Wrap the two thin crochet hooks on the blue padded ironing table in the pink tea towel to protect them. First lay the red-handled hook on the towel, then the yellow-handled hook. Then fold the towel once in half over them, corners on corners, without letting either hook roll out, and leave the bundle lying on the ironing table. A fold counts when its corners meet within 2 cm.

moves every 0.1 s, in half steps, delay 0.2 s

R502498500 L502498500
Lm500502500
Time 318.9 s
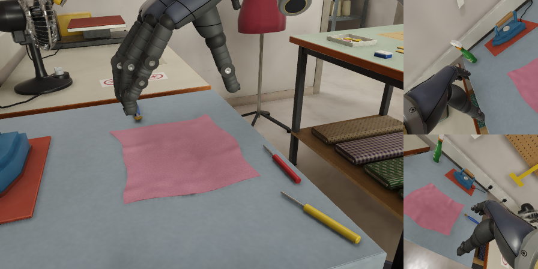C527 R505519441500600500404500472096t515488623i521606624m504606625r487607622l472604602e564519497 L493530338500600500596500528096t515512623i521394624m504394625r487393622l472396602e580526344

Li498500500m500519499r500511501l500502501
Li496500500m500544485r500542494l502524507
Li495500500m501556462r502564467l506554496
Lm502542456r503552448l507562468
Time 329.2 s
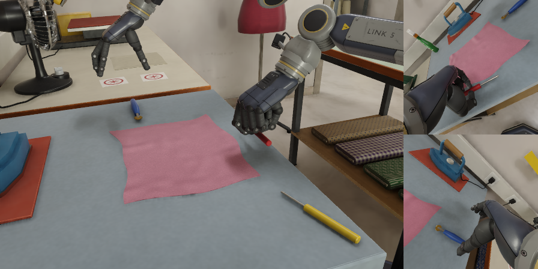C527 R448556457500600500405500468096t515488623i521606624m504606625r487607622l472604602e547512489 L525579403500600500596500528000t518465606i519444608m506455565r490459559l479459553e608539355

L450464499500498500500
L430472498
L414480496
L408492494500498500500
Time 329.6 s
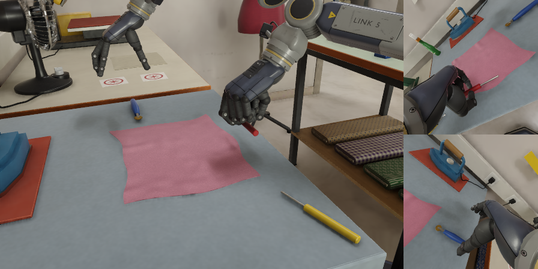C527 R448556457500600500405500468096t515488623i521606624m504606625r487607622l472604602e547512489 L516573403500600500596500529000t518465606i519444608m506455565r490458558l479459553e602538357

L406506496
L418526498
L442546497500498502500
L466556497
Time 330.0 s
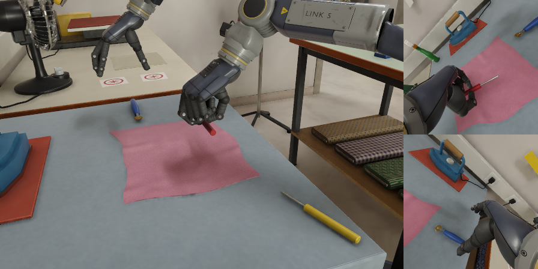C527 R448556457500600500405500468096t515488623i521606624m504606625r487607622l472604602e547512489 L496573402501600500595500530000t518465606i519444608m506455565r490458558l479459553e586530362

L486554498
L498542498
L504530498
L504516500t500498500i500502499
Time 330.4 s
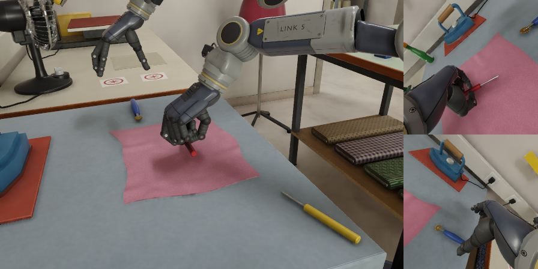C527 R448556457500600500405500469096t515488623i521606624m504606625r487607622l472604602e547512489 L489584402501600500595500531000t518465606i519444608m506455565r490458558l479459553e580525365

Lt500499500i500501500
Lt500501500i500499500
Lt500503500i500497500
Lt500505500i500496500
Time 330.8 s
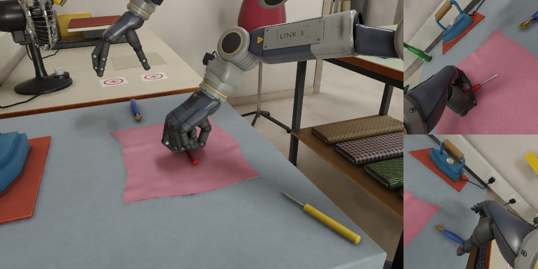C527 R448556457500600500405500468096t515488623i521606624m504606625r487607622l472604602e547512489 L489587402500600500595500531001t517465606i519444608m506455565r490458558l479459553e580525366

Lt500506501i499494500m500500502r500500502l500501501
Lt500502500i499495500m500501505r500502503l501502503
Lm500500506r500503504l501502503
L502498498m500500506r500502503l501502503
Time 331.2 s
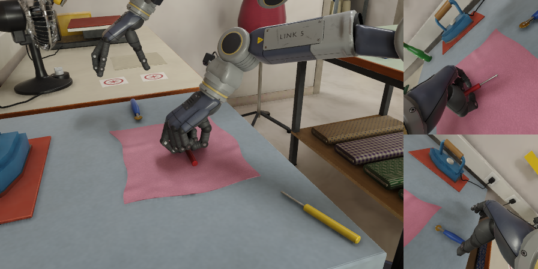C527 R448556457500600500405500468096t515488623i521606624m504606625r487607622l472604602e547512489 L489588402500600500595500531009t517470607i518439608m506456566r490459559l478460553e580525366

Lm500500504l500500502
Lm500500502r500500502l500500502
Lm500500502
Lr500500502l500500502
L502492498
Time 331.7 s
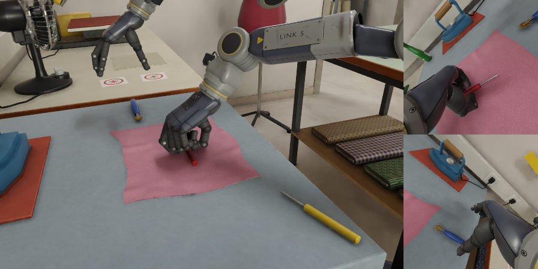C527 R448556457500600500405500468096t515488623i521606624m504606625r487607622l472604602e547512489 L489588402500600500595500531009t517470606i518436608m506456573r491461563l479461557e580525366

L502480500r500499501
L508468494500498500500t500505501i500495500r500499501l500500501
L518460484500494500500
L529460471500490500500i499496500r499499501
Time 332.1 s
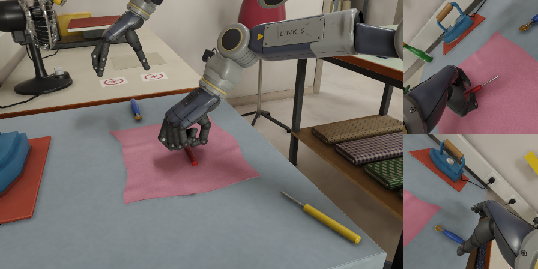C527 R448556457500600500405500468096t515488623i521606624m504606625r487607622l472604602e547512489 L489585402500600500595500531009t517470606i518436608m506456574r491461565l479461559e580525366

L543464455500490500500t499502500
L557472441500492498500t500501499r500500501
L566480430500490498500
L570486426500490500500
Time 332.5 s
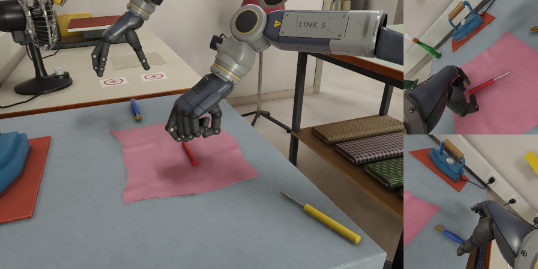C527 R448556457500600500405500468096t515488623i521606624m504606625r487607622l472604602e547512489 L496577394500600500593500537016t517475607i517431608m506456574r490460566l479461559e586530361

L572490426500490500500
L572494426500490498500
L572498426500492498500
L572502426498492500500
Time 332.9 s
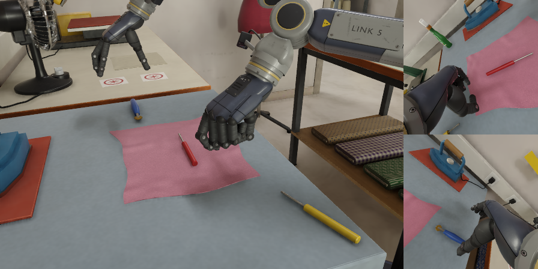C527 R448556457500600500405500468096t515488623i521606624m504606625r487607622l472604602e547512489 L511574379500600500590500544016t517475606i517431608m506456574r490460566l479461559e601538354

L572504426498490500500
L572508426500490498500
L570512426500490500500
L566516432500490500500
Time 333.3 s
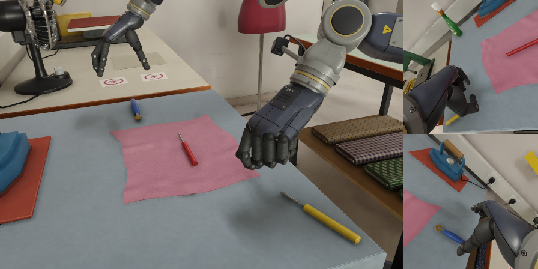C527 R448556457500600500405500468096t515488623i521606624m504606625r487607622l472604602e547512489 L526574363500600500587500550016t517475606i517431608m506456574r490460566l479461559e620541351

L557522443500490500500
L543526457500492500500
L529528471
L516522484498498500500
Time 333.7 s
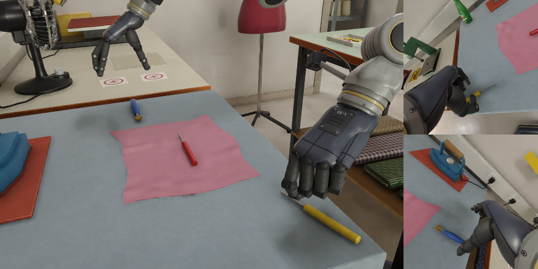C527 R449556457500600500405500468096t515488623i521606624m504606625r487607622l472604602e547512489 L539579350500600501583500556016t517475606i517431608m506456574r490460566l479461559e637540352

L508512494
L504502498
hold
hold
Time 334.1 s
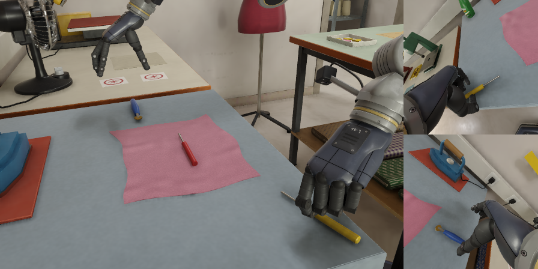C527 R448556457500600500405500468096t515488623i521606624m504606625r487607622l472604602e547512489 L542582347500600500582500557016t517475606i517431608m506456574r490460566l479461559e642539353

L502502498
L500506498
L500510498502500500500
L502510498
L502510498500502500500
L502510498
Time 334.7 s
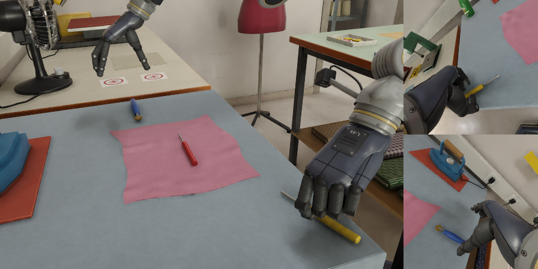C527 R448556457500600500405500468096t515488623i521606624m504606625r487607622l472604602e547512489 L542584347500600500582500557016t517475606i517431608m506456574r490460566l479461559e642539353

L502510500
L504512500
L504512500
L502510498
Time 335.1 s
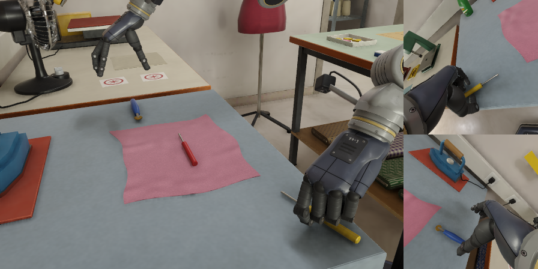C527 R448556457500600500405500468096t515488623i521606624m504606625r487607622l472604602e547512489 L542586346500600500582500557016t517475606i517431608m506456574r490460566l479461559e642539353

L502510498
L502510498
L502512500
L502498500
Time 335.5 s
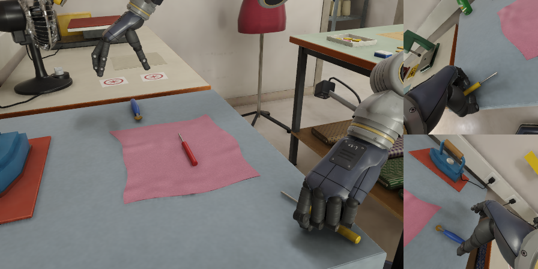C527 R448556457500600500405500468096t515488623i521606624m504606625r487607622l472604602e547512489 L542588346500600500582500557016t517475606i517432607m506456574r490460566l479461559e643539353

hold
Li500499501
hold
hold
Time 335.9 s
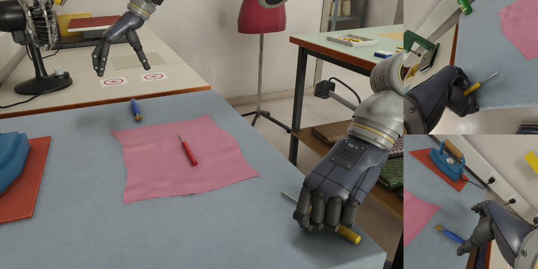C527 R448556457500600500405500468096t515488623i521606624m504606625r487607622l472604602e547512489 L542588346500600500582500557016t517475606i517432608m506456574r490460566l479461559e642539353

hold
L504502500
Lt500496500i500504500
Lt500495500i500505500
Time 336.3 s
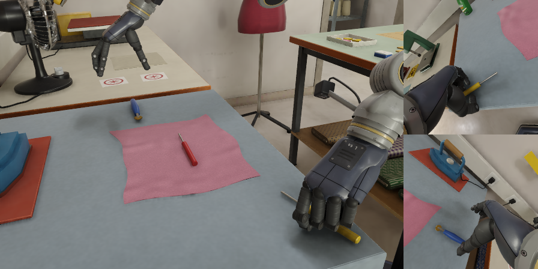C527 R448556457500600500405500469096t515488623i521606624m504606625r487607622l472604602e547512489 L542588346500600500582500557016t517475606i517431608m506456574r490460566l479461559e642539353

hold
Li500505500
Li500505500
Lt500499500
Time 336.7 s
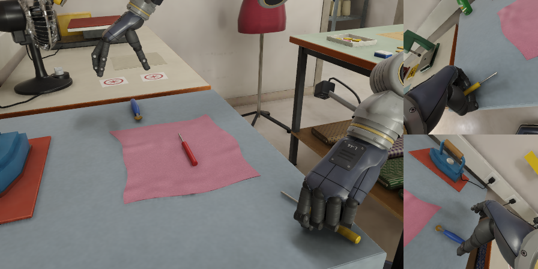C527 R448556457500600500405500468096t515488623i521606624m504606625r487607622l472604602e547512489 L542588347500600500582500557010t517470606i518436607m506456574r490460566l479461559e643539353

Lt500497500i500504500
Lt500496500i500504500
Lt500496500i500504501
Lt500497500i500504501
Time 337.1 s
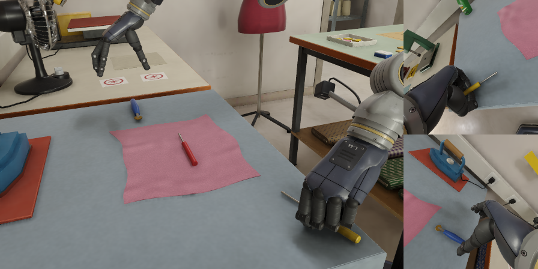C527 R448556457500600500405500468096t515488623i521606624m504606625r487607622l472604602e547512489 L542588347500600500582500557005t517468606i518441607m506456574r490460566l479461559e643539353

Lt500501500i500501500
Lt501499498i501502498m500500498r500499498l500499499
Lt501498498i501502498m500500497r500500497l501500497
L502494498t501496498i501503498m500500497
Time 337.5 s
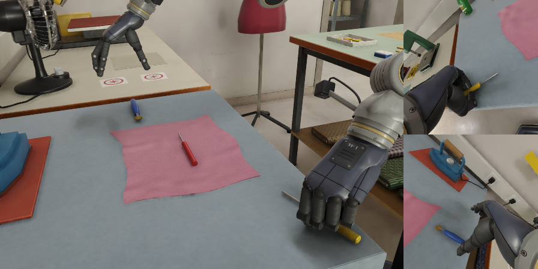C527 R448556457500600500405500468096t515488623i521606624m504606625r487607622l472604602e547512489 L542588346500600500582500557003t517467607i518443608m506456574r490460566l479461559e643539353

L502486498t500497499i500503499m500500497r500500497l501499497
L502478498m500500497r500500497l501500497
L502472500m500500497
L500466500t500497499i501503499m500500497r500500497l500500498
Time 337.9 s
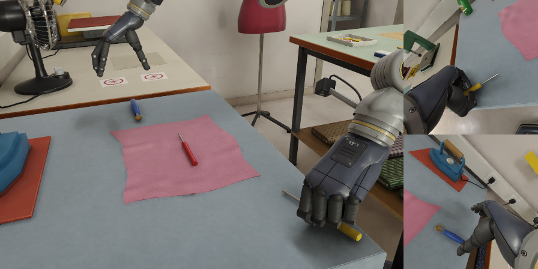C527 R448556457500600500405500468096t515488623i521606624m504606625r487607622l472604602e547512489 L542587346500600500582500557001t518465605i519444607m506456570r490460563l479461556e643539353

L500464500m500500497
L502476500i501504499m500500497l500499499
Lr499499498l500499499
hold
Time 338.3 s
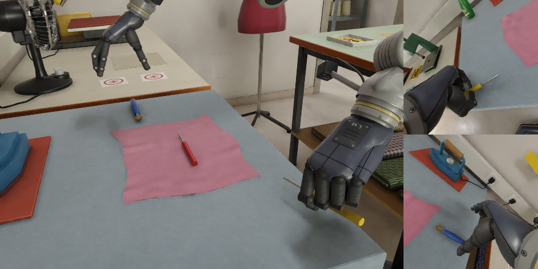C527 R448556457500600500405500468096t515488623i521606624m504606625r487607622l472604602e547512489 L542580346500600500582500557000t518465606i519444607m507456566r491460559l479460554e642539353

hold
L494486508500504502500t500496499i500504498r500499499l500499499
L485474522500506502500
L473470539498508502500
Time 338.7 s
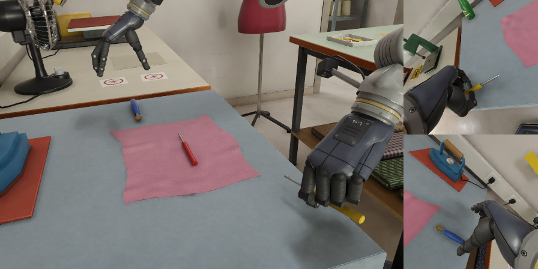C527 R448556457500600500405500468096t515488623i521606624m504606625r487607622l472604602e547512489 L542579347500600500583500556000t518465606i519444608m507456565r490459558l479459553e642539353

L461474553498510504500
L452480567498510504500
L446484575498508504500
L442486577500508504500
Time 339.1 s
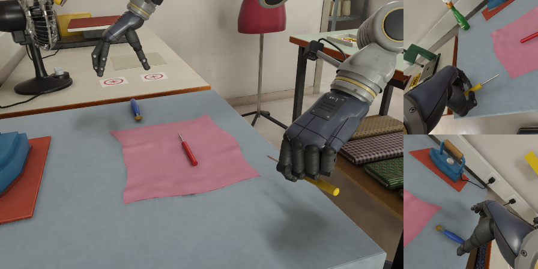C527 R448556457500600500405500468096t515488623i521606624m504606625r487607622l472604602e547512489 L534574356498600499586502551000t518465606i519444608m507456565r490458557l478459552e635541351

L442488579500508502500
L444492579498510502500
L444496579498510504500
L444502579500510504500
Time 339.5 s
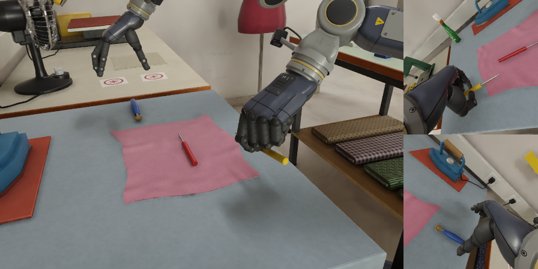C527 R448556457500600500405500468096t515488623i521606624m504606625r487607622l472604602e547512489 L521571374496600498589505545000t518465606i519444608m507456565r490458557l478459552e618541351

L444506579500508504500
L444514577500508504500
L446522573500510504500
L455534561500510504500
